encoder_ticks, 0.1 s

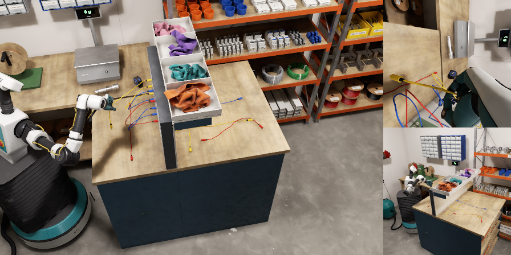R joints 57 97 104 116 -84 -69, 446 -484 245, 58 -29 -76, 29 95 -14, 0, tips 16 42 107, 19 51 108, 6 45 63, -10 43 56, -22 42 51. Torso joints 158. Base. Camera -464 -1761 1691, 53 42 -73, 60 -80 -3
2695,3157,3230,3373,1089,1258,0,16,42,107,19,51,108,6,45,63,-10,43,56,-22,42,51,158,0,0,2048

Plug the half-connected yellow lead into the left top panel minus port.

2695,3156,3230,3373,1088,1258,0,20,57,97,22,37,98,6,45,63,-10,43,56,-21,41,51,158,0,0,2048
